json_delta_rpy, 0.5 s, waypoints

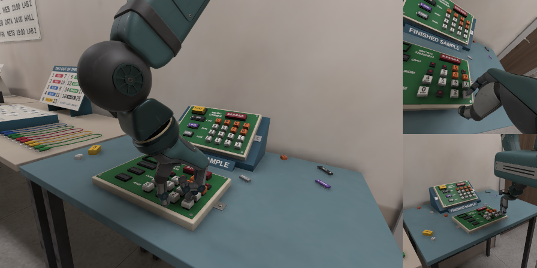R 315 -56 53, 0 16 -99, 87 -48 -7, 19, tips 15 22 124, 16 68 124, 7 44 74. Base. Camera 63 -249 272, 82 50 -29, 53 -85 5

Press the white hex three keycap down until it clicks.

{"arm": {"position": {"x": 1.7, "y": 9.0, "z": 15.4}, "rotation": {"roll": -0.1, "pitch": 1.9, "yaw": 2.8}, "grip": 0.18, "thumb": {"thumb_x": 0.1, "thumb_y": 2.1, "thumb_z": 0.0}, "index": {"index_x": -0.9, "index_y": 2.9, "index_z": 1.6}, "middle": {"middle_x": 0.0, "middle_y": 0.0, "middle_z": -1.0}}}
